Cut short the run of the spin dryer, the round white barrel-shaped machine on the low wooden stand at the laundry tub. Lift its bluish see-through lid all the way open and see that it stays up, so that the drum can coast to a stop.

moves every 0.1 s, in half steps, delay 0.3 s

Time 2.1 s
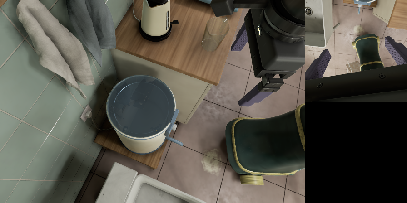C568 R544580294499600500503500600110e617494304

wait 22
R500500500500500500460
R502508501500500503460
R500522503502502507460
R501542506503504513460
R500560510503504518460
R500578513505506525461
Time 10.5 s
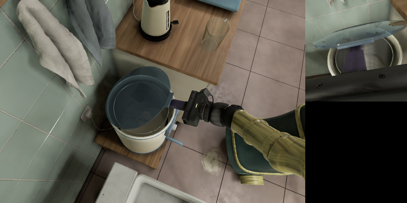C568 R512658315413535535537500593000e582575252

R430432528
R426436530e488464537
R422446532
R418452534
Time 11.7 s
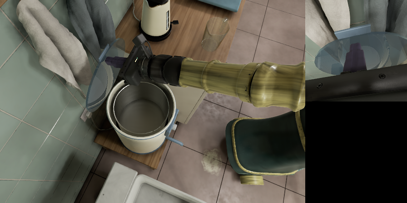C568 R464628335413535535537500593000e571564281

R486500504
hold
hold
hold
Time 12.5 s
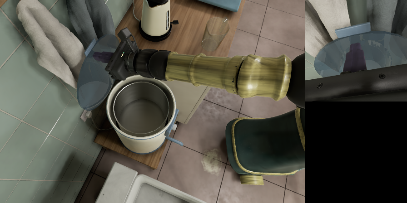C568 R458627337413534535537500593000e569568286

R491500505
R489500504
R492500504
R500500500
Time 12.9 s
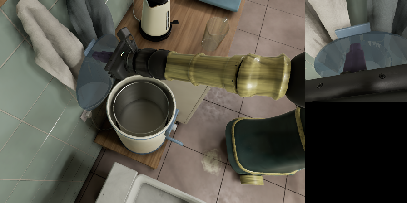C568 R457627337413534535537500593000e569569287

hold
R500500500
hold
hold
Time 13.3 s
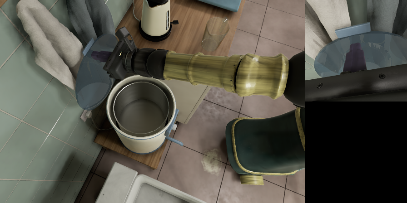C568 R456628337413534535537500593000e569569287

hold
hold
hold
R514498496
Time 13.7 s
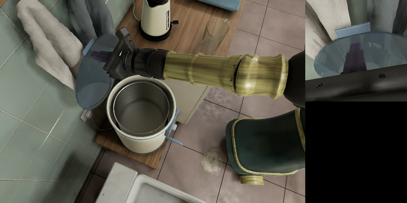C568 R456627337413534535537500593000e569569288

R530494488500500500540
R550490476500500500540
R567490472500500500540
R578488468500500500540
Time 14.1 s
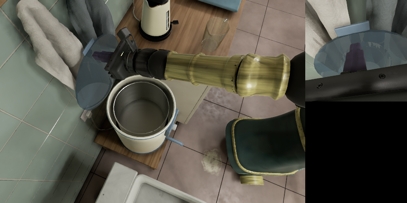C568 R459627336413534535537500593000e569566285

R581488468500500500540
R577488470500500500540
R566490474500500500530
R549494481
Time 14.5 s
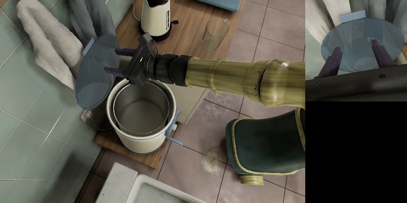C568 R475625330413534534537500593080e575554275

R531496487e514492473
R515498494e507500482
Re502502494
hold
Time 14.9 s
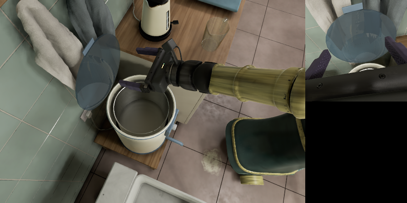C568 R486623325413534534536500593110e579549268

hold
hold
hold
hold
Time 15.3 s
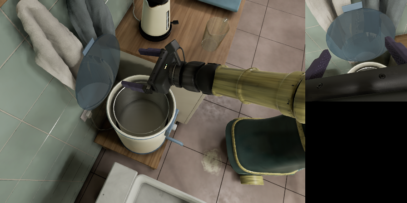C568 R487623325413534534537500593110e579549267

hold
hold
hold
hold
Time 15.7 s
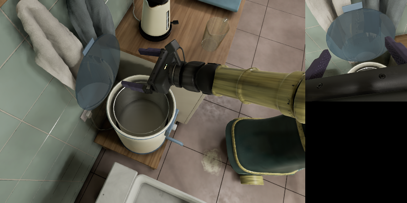C568 R487623325413534534537500593110e579549267

hold
hold
hold
hold
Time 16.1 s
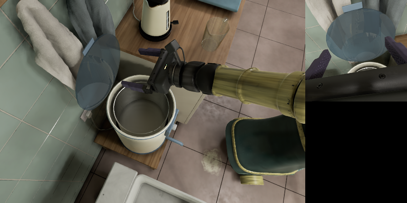C568 R487623325413534534537500593110e579549267

hold
hold
hold
hold
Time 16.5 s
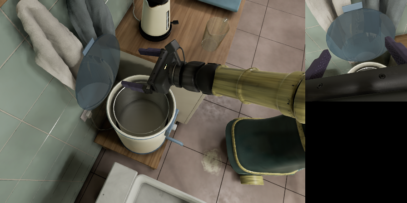C568 R487623325413534534537500593110e579549267

hold
hold
hold
hold
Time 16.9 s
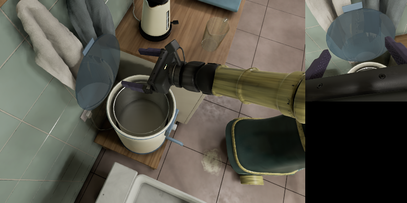C568 R487623325413534534537500593110e579549267

done
